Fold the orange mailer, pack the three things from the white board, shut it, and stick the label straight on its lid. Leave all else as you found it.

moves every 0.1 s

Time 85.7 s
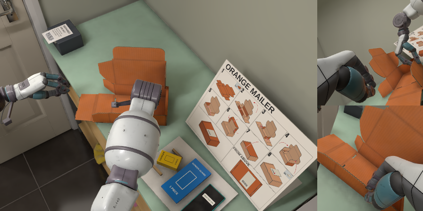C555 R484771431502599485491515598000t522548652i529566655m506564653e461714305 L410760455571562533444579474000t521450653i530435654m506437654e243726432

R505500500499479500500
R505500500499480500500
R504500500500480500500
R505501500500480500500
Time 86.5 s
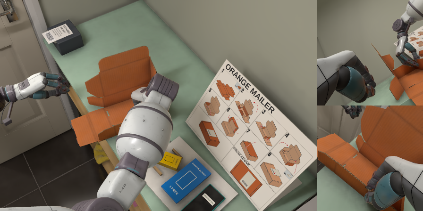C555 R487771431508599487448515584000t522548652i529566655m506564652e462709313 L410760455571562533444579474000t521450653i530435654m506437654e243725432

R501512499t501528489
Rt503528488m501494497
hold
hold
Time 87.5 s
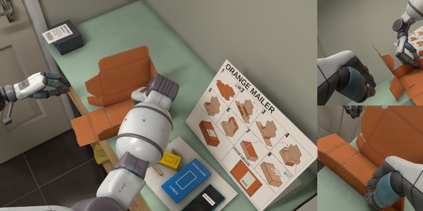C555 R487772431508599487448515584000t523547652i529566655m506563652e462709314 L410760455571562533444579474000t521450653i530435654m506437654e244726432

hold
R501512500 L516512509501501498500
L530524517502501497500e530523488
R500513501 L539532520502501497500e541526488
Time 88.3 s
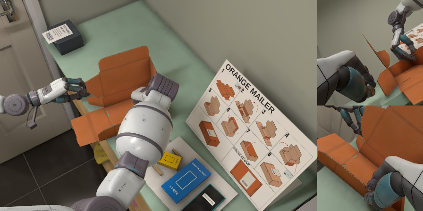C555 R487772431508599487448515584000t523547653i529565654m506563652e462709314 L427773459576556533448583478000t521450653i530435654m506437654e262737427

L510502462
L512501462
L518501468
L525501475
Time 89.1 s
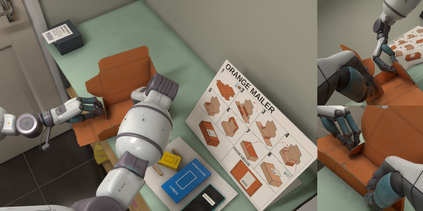C555 R487772431508599487448515584000t523547653i529565654m506563652e462709314 L445773438576556533449583478000t521450653i530436654m506437654e277748414

L535501510e533500504
L528502520500500501500e527497509
L519501528
L509502522
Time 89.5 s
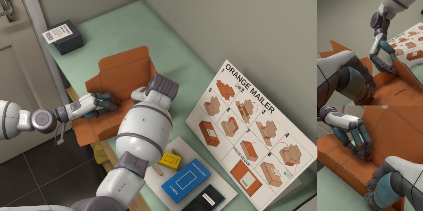C555 R487772431508599487448515584000t523547653i529565654m506563652e462709314 L456773444576556533448583478000t521450653i530436654m506438654e288747417

L504500508
L501490486499500502500
L499479470498500503500e493503493
L492474460498500504500e486499500
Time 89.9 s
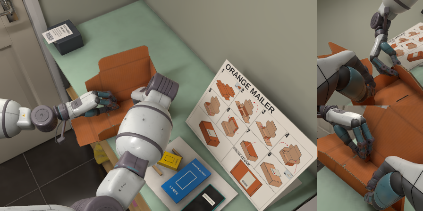C555 R487772431508599487448515584000t523547653i529565654m506563652e462709314 L456771443575557533447582478000t521450653i530436654m506437654e288747416

L485476460499500504500e483495508
L482482459498500504500e483497506
L485487457498500504500e488499501
L489494454498500505500e494502495
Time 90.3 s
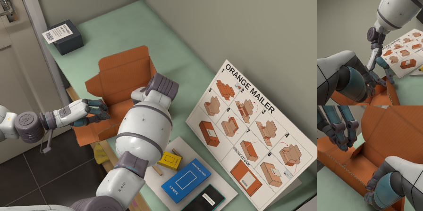C555 R487772431508599487448515584000t523547653i529565654m506563652e462709314 L450761426572562531443579475000t521450653i530436654m506437654e281746418

L494500453498500505500e500505489
L499515460498500504500e503509483
L504527473
L503534489
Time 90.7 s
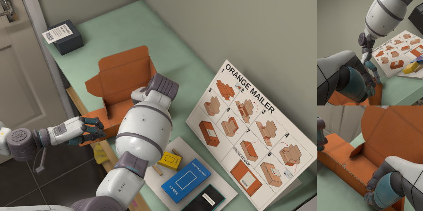C555 R487772431508599487448515584000t523547653i529565654m506563652e462709314 L447764408568567530439575474000t521450653i530436654m506437654e282749411

L500529503
L494519519
L492508530e489492516
L496503538
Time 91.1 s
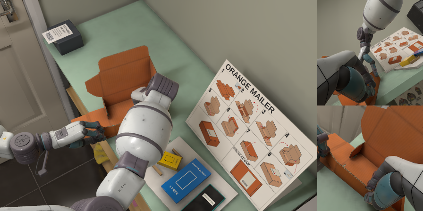C555 R487772431508599487448515584000t523547653i529565654m506563652e462709314 L446773412568566530439575474000t521450653i530436654m506437654e279750410

L504502539
R501513499 L514502536
L521501532e518494516
L528501527e525495514
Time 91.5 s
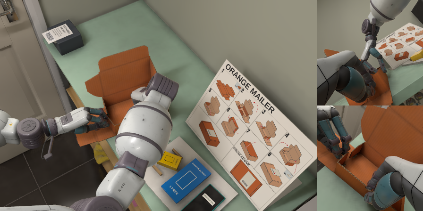C555 R487772431508599487448515584000t523547653i529565654m506563652e462709314 L449773426568566530439575474000t521450653i530436654m506437654e282747417

L531502521e529496509
L535501508e532500500
L533501496e532502494
L523502492e521503494
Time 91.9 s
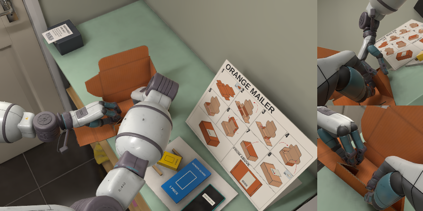C555 R487772431508599487448515584000t523547653i529565654m506563652e462709314 L462773430568566530439575474000t521451653i530436654m506437654e295746418

Le508501497
hold
hold
hold
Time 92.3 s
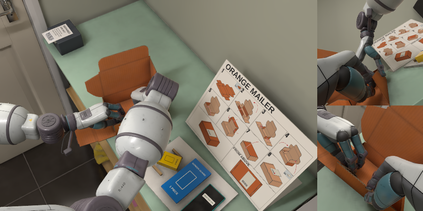C555 R487772431508599487448515584000t523547653i529565654m506563652e462709314 L464773430568567530439575474000t521451653i530436654m506437654e297746417

hold
L502502500
L501504500
L501505499
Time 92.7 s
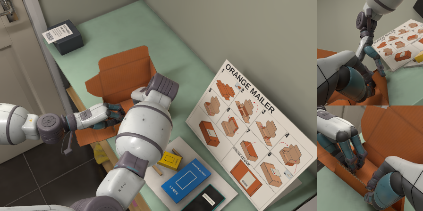C555 R487772431508599487448515584000t523547653i529565654m506563652e462709314 L464773429568567530439575474000t521451653i530436654m506437654e297747417

hold
hold
hold
L491485503500499501500t501499500i500501500m500498500
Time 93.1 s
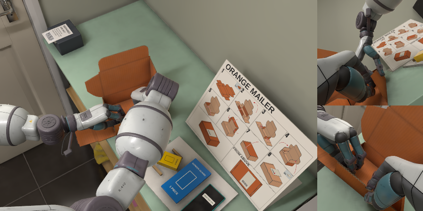C555 R487772431508599487448515584000t523547653i529565654m506563652e462709314 L464774429568567530439575474000t521451653i530435654m506437654e297747416

L479470504500498501500t500507501i500492501m499490501
L468470502500498500500t500519501i500480501m500483501
L462487497500499499500t500523500i500476500m500480500e463497505
L457503493i500481499e456500496
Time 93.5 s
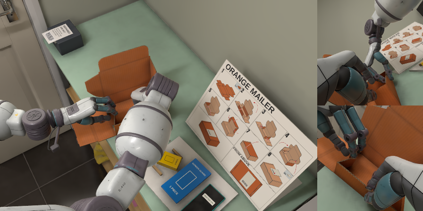C555 R487772431508599487448515584000t523547653i529565654m506563652e462709314 L452764429568567532439575472025t521466654i530419655m506421655e285744421

L454512491501500498500m500488499e452502489
L453517490501501498500m500493500e450502484
L452518490501501497500e450500483
L453517490501501497500e451497484
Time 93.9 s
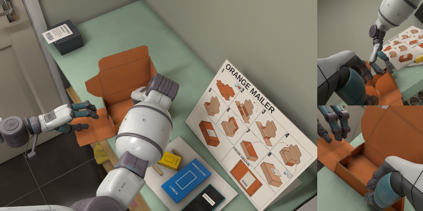C555 R487772431508599487448515584000t523547653i530565654m506563652e462709314 L433768424570564532442577474044t521474653i530409654m506410654e266745416

L453519490501501498500
L458524490501501499500
L464530491501501499500
L474539493e481497490
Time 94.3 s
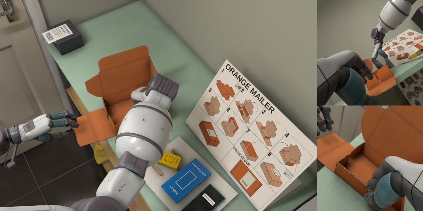C555 R487772431508599487448515584000t523547653i529565654m506563652e462709314 L417775420572562532443578476045t521474653i530409654m506410654e249743409

L482546494e492499494
L487549495e501502496
L490547496
L500533501
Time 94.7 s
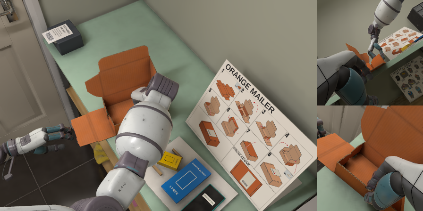C555 R487772431508599487448515584000t523547653i529565654m506563652e462709314 L409795417572561532444579476045t521475653i530409654m506410654e248743408

L511516505
L520503509
L522496510
L517484508
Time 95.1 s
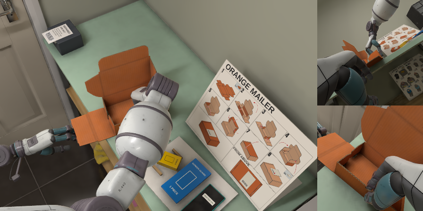C555 R487772431508599487448515584000t523547653i530565654m506563652e462709314 L415798420572561532443579476045t521475653i530409654m506410654e254745408

L511473505
L508468504
L509467504
L511468505
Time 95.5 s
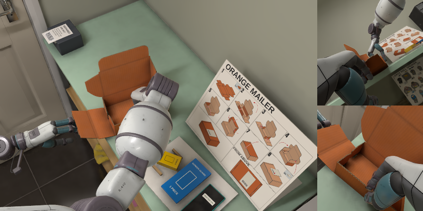C555 R487772431508599487448515584000t523547653i530565654m506563652e462709314 L418786421572562532443579476045t521475653i530409654m506410654e253745407

L514469507e505499507
L518471508m499499500e511499510
L521473509e514499512
L523475509e518499513
